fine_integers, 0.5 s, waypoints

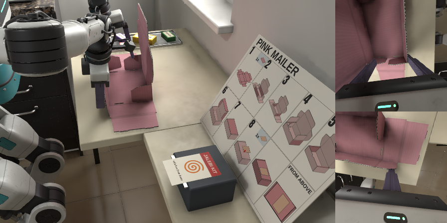R 363 -142 49, -6 17 -98, -6 -98 -17, 0. L 447 117 61, 19 0 -98, -98 5 -19, 111. Base. Camera 337 -970 607, 22 78 -59, 96 -27 1
36283,-14180,4853,-29705,890,987,0,44736,11737,6079,-20678,21677,-2018,11083,0,0,0

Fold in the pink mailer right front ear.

43208,-10456,4699,-30069,864,666,2,44609,11795,4688,-20916,22023,-1570,11065,6,-9,-3
